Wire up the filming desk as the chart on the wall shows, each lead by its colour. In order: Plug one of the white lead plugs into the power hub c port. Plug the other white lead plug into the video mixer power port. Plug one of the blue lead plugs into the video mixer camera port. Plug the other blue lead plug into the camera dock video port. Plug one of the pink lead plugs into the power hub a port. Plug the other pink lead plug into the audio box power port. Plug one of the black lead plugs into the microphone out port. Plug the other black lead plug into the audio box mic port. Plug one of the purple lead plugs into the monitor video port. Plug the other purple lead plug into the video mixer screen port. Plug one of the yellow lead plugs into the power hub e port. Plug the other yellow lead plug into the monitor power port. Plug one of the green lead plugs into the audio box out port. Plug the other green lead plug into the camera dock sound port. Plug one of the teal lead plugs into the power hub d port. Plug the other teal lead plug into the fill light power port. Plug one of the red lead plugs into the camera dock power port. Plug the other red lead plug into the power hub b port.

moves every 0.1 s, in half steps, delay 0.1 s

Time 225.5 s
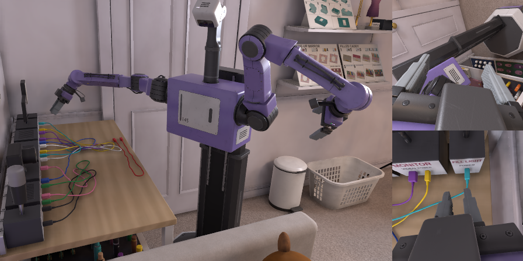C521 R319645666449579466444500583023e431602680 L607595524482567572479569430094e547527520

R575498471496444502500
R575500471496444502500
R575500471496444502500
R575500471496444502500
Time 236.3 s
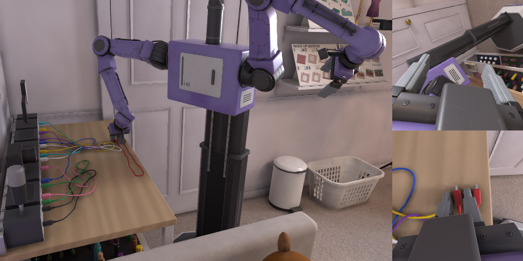C521 R404666638464574557584500554023e396554641 L607557524482567572479569430094e547489520

R500500500500500500477
hold
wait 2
R500496500
R497482495
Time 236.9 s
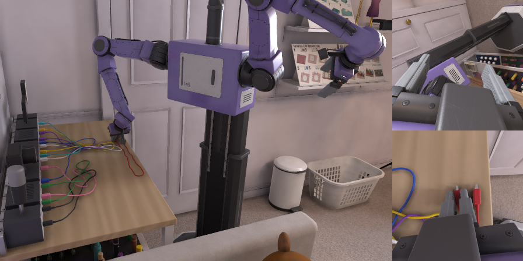C521 R404666638464574557584500554012e396554641 L607557524482567572479569430094e547489520

R491464487e492456466
R476438474500496500500e493422450
R460418464501492502500e499398440
R441406454501480502500e509380442
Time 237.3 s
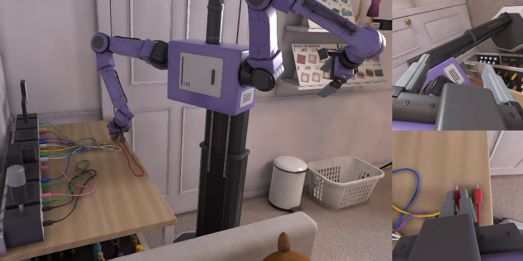C521 R403662637464574556584500554012e395549638 L607557524482568572479569430094e547489520

R423404445501470502500e519378445
R408426432501458502500e520406461
R399452419500452500500e516442474
R407478397500448500500e503482480
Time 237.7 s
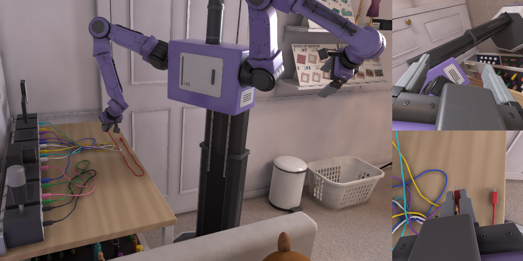C521 R393649629457574551577500564012e397532629 L607557524482567572479569430094e547489519

R423490378500446500500e495498460
R442496363500446500500e494494418
R457498353500444500500e502482371
R470498347500444500500e516472342
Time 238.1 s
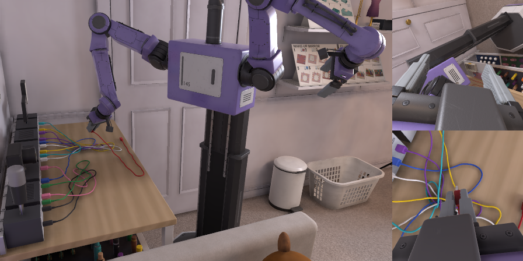C521 R380646613445574539557500582012e397529624 L607557524482568572479568430094e547489520

R479498343500444500500e534468328
R483498343499446498500e551468331
R486498344499444498500e564472342
R487498345499444498500e577476351
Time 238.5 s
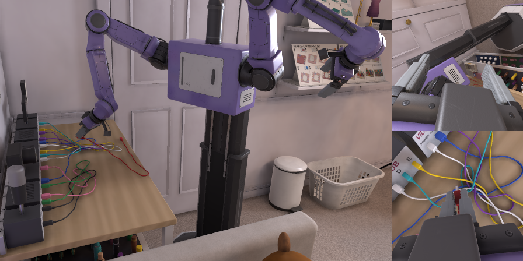C521 R376646590436573522532500595012e400525600 L607557524482567572479569430094e547489520

R490498346499444498500e588484359
R490496346499446498500e597492368
R491496345499446498500e594498385
R491496345500446500500e586504405
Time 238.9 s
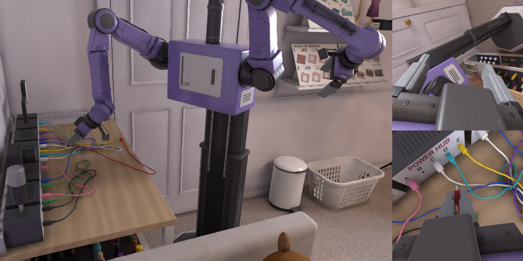C521 R373645568433574503504500600012e412522578 L607557524482568572479569430094e547489520

R491498345500446500500e575512422
R488510352500448500500e563530430
R484526362500452500500e554546434
R481548395500462500500e537568441
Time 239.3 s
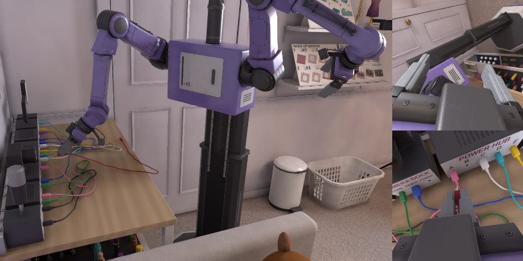C521 R372645545435574485477500597012e425523564 L607557524482567572479569430094e547489520

R481564427500474500500e515580454
R481568458497484499500e495572473
R485562479e486564485
R487542493e486542494
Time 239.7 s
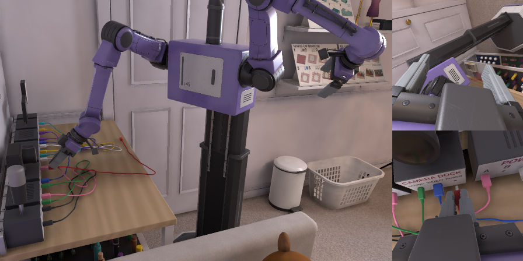C521 R369653530438574474460499592012e429533556 L607557524482567572479569430094e547489520

Re492524497
R497508499500500500500
hold
hold
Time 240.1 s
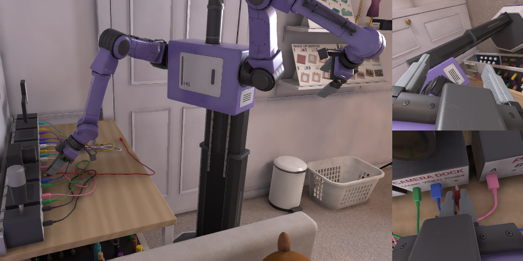C521 R367658530439574472459501591012e428539555 L607557524482567572479569430094e547489520

hold
R494500501
R488502499501500502500
R483502497e504508496
